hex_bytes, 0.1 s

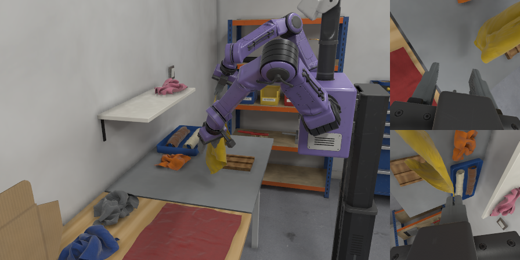R 90 312 1431, -29 83 49, -92 -38 10, 1. L 35 484 1224, -18 80 57, 85 -16 50, 53. Base. Camera 732, -1 32 95, 100 3 0

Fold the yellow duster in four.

800800800800800800F7D7F97F883876B87688768C800800800
